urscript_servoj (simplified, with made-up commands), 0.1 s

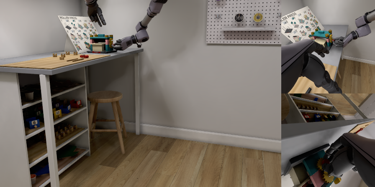R joints 8 -7 44 83 -59 121, 409 24 853, 80 60 0, -52 69 -50, 10, tips 15 32 124, 21 57 125, 5 57 125, -12 43 55, -28 40 51. L joints -55 15 135 38 -46 -7, 160 200 1010, -12 -41 -90, -98 22 3, 96, tips 15 10 124, 26 -104 125, 5 -104 126, -11 -40 66, -27 -38 59. Torso joints 774. Base. Camera -1470 822 998, 85 -46 -24, -48 -88 -1
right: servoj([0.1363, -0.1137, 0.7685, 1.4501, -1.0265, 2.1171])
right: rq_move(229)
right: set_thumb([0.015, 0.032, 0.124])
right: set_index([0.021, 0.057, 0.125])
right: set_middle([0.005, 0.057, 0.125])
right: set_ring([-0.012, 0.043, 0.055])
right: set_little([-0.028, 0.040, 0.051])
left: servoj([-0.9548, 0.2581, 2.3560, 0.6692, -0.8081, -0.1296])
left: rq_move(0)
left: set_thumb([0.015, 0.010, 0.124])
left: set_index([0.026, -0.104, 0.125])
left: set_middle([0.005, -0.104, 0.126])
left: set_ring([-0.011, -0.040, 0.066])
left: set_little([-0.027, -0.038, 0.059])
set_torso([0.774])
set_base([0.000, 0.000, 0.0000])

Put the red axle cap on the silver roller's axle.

right: servoj([0.1505, -0.1158, 0.7479, 1.4525, -1.0231, 2.1112])
right: rq_move(255)
right: set_thumb([0.018, 0.056, 0.114])
right: set_index([0.020, 0.042, 0.119])
right: set_middle([0.005, 0.045, 0.119])
right: set_ring([-0.012, 0.042, 0.056])
right: set_little([-0.027, 0.039, 0.052])
left: set_thumb([0.015, 0.011, 0.123])
left: set_index([0.026, -0.105, 0.125])
left: set_middle([0.005, -0.103, 0.126])
left: set_ring([-0.012, -0.040, 0.065])
set_base([0.000, 0.000, -0.0003])
